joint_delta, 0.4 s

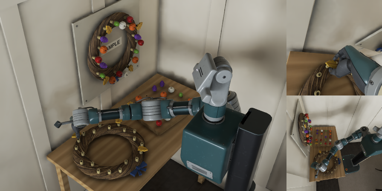R joints 65 -6 -64 47 14 -86 82, 705 61 96, 3 -1 -100, 82 -58 3, 18, tips 14 24 125, 15 69 126, 7 44 66, -10 42 58, -22 40 53. Torso joints 654. Base. Camera -247 903 1317, 43 -65 -62, -83 -56 0

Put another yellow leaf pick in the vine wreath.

R504502463486528521519485t500506499i501493499m500500501r500500500l500500500 T501 B500500500
